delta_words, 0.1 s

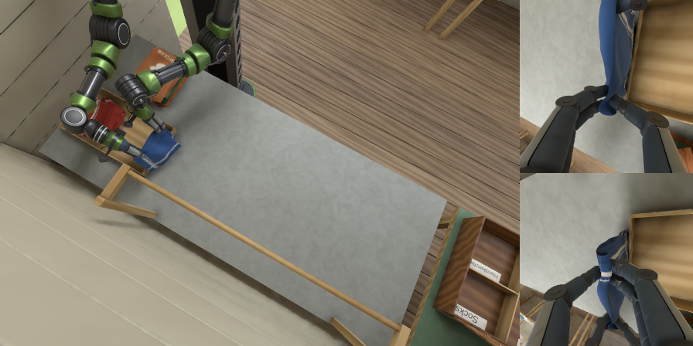R -411 993 314, 40 91 -11, -79 41 45, 0, tips 0 -13 145, 12 3 146, -12 3 146. L -351 993 419, 30 91 -29, -79 41 45, 0, tips 0 10 142, 12 -3 146, -12 -5 144. Base. Camera 1157, 5 97 24, 100 -5 0

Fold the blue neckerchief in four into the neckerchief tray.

R left 22 down 8 away 12 tipright 1t500524488i500482490m500480489 L left 23 down 8 away 13 tipnear 1 tipright 1t500482491i500518490m500514493 B500500500
